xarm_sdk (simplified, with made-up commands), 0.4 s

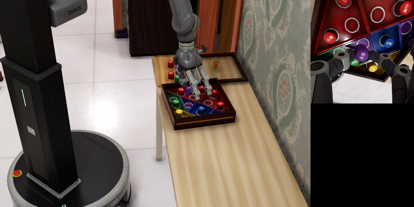R 302 -483 786, -4 -14 -99, -30 -94 15, 23, tips 0 -25 176, 30 96 176, 0 22 178, -30 95 176. Base. Camera -956 -1279 1814, 63 49 -60, 61 -79 0
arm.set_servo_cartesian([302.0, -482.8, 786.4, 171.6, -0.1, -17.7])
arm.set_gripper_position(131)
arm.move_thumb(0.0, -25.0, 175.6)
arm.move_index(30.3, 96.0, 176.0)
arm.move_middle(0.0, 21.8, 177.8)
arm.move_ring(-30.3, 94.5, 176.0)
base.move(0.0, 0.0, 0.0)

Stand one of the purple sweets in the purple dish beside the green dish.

arm.set_servo_cartesian([289.5, -494.2, 778.4, 171.5, -0.1, -17.6])
arm.set_gripper_position(49)
arm.move_thumb(0.0, -15.1, 172.1)
arm.move_index(30.3, 95.6, 176.2)
arm.move_middle(0.0, 6.8, 172.9)
arm.move_ring(-30.3, 94.4, 176.1)
